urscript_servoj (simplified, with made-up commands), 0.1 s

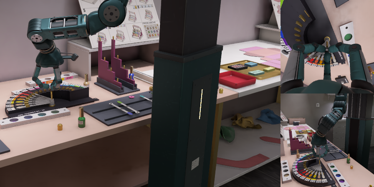R joints -38 10 72 -38 -94 -73, 380 146 76, -1 0 -100, -37 93 0, 10, tips 0 -14 136, 11 6 136, -12 7 136. Torso joints 835. Base. Camera -746 1039 564, 58 -74 -33, -78 -63 4
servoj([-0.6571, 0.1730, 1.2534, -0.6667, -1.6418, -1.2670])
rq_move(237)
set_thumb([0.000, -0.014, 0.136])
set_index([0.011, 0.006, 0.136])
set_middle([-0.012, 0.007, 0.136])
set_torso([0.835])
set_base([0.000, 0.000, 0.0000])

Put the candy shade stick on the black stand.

servoj([-0.6547, 0.1806, 1.2066, -0.6615, -1.6125, -1.2422])
rq_move(255)
set_thumb([0.000, -0.011, 0.134])
set_index([0.009, 0.005, 0.135])
set_middle([-0.008, 0.003, 0.132])
